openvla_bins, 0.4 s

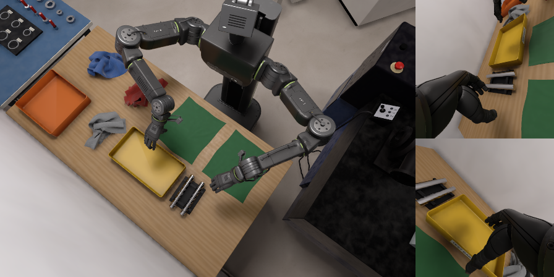R -216 3 1152, 0 28 96, -55 80 -24, 81, tips 13 -10 103, 18 89 104, 3 90 105, -11 90 102, -24 88 86. L 57 186 1089, -2 42 91, 97 -20 11, 42, tips 12 -12 104, 18 -67 105, 3 -67 105, -10 -67 102, -23 -69 92. Base. Camera 2095, 0 -28 -96

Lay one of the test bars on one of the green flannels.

128 128 128 128 128 128 255 128 128 128 128 128 128 128 128 128 128 128 128 128 128 128 98 144 141 119 143 174 133 128 128 128 128 128 128 128 128 128 128 128 128 128 128 128 128 128 128
